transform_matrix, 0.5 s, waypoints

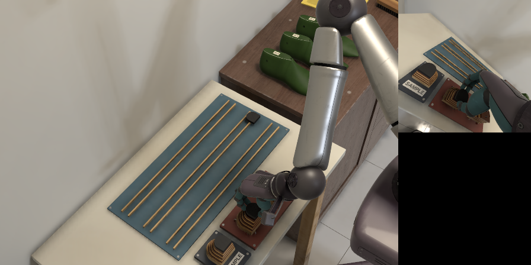R 380 160 84, 1 0 -100, 100 2 1, 28, tips 15 26 124, 23 68 125, 6 68 125, -10 42 56, -22 42 51. Base. Camera 29 710 1211, 42 -46 -78, -79 -61 -6
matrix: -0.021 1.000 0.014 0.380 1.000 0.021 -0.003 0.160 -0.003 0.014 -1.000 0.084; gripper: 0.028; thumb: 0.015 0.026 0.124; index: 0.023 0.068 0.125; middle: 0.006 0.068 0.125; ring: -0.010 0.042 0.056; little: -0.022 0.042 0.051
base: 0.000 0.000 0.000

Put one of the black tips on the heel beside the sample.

matrix: -0.019 1.000 0.015 0.380 1.000 0.019 -0.003 0.160 -0.003 0.015 -1.000 0.078; gripper: 0.012; thumb: 0.016 0.040 0.120; index: 0.022 0.062 0.123; middle: 0.006 0.060 0.122; ring: -0.009 0.041 0.057
